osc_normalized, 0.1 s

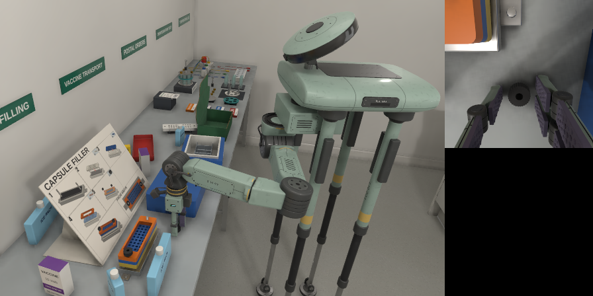R 601 234 21, 0 0 -100, -26 -97 0, 40. Base. Camera 585 1128 820, -12 -87 -48, -99 10 6

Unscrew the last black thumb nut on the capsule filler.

[0.001, -0.002, 0.052, 0.000, 0.000, -0.014, 0.34, 0.000, 0.000, 0.000]
